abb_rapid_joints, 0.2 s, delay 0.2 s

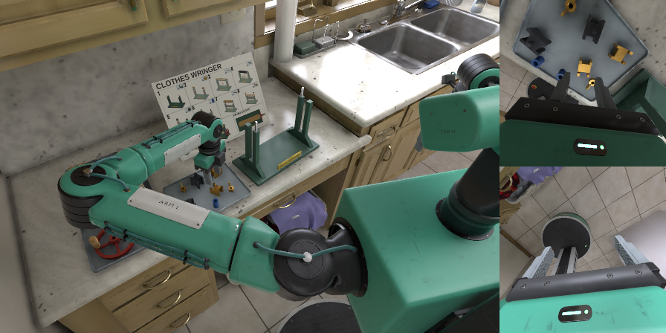R joints 103 63 -76 137 -67 103 -103, 364 -251 279, 0 0 -100, 0 -100 0, 110. L joints 106 63 -117 109 93 -75 96, 537 365 95, 0 0 -100, 79 -61 0, 44. Torso joints 590. Base. Camera -145 378 856, 67 -13 -73, -20 -98 0
T_ROB_R: MoveAbsJ [103.5,63.0,-76.5,136.8,-66.8,102.6,-102.9], vmax, fine, tool0;
T_ROB_R: g_MoveTo 110.0;
T_ROB_L: MoveAbsJ [106.2,63.3,-117.2,109.2,92.6,-75.5,96.0], vmax, fine, tool0;
T_ROB_L: g_MoveTo 43.5;
Set_torso [589.5];
Set_base [0.0,0.0,0.0];

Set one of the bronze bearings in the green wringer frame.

T_ROB_R: MoveAbsJ [103.3,63.0,-76.6,136.9,-67.0,102.5,-102.9], vmax, fine, tool0;
T_ROB_L: MoveAbsJ [100.2,61.4,-118.4,107.4,88.8,-69.8,98.1], vmax, fine, tool0;
Set_torso [591.1];
